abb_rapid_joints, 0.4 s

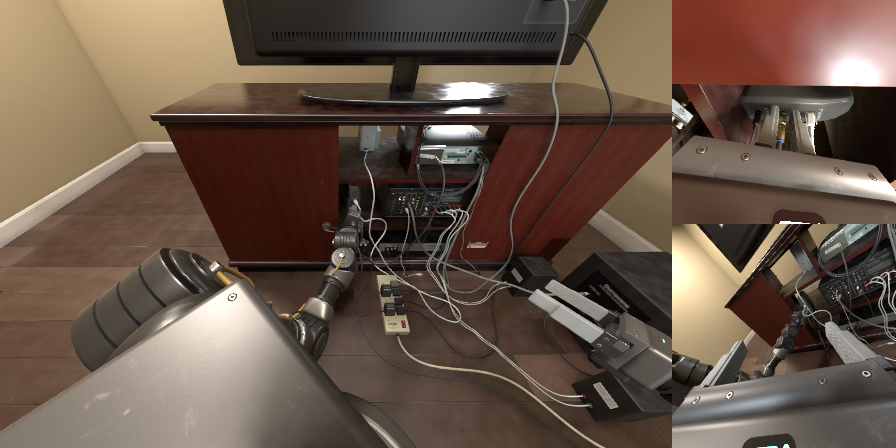R joints 37 26 -16 123 -62 -1 -85, 493 -47 489, 25 97 -7, 87 -25 -43, 110. L joints 18 1 18 85 19 -18 67, 667 513 255, 81 58 -12, 24 -13 96, 16. Torso joints 226. Head 45 41. Camera 110 59 812, 53 53 -66, 70 -71 0
T_ROB_R: MoveAbsJ [36.5,26.2,-15.8,122.8,-61.5,-0.9,-84.5], vmax, fine, tool0;
T_ROB_R: g_MoveTo 110.0;
T_ROB_L: MoveAbsJ [18.3,0.8,18.1,85.4,19.4,-17.8,66.9], vmax, fine, tool0;
T_ROB_L: g_MoveTo 16.1;
Set_torso [226.3];
Set_head [44.7,41.3];

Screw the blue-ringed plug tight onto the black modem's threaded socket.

T_ROB_L: MoveAbsJ [17.9,-0.2,20.8,82.7,15.2,-9.4,76.7], vmax, fine, tool0;
T_ROB_L: g_MoveTo 26.1;
Set_head [44.8,41.3];
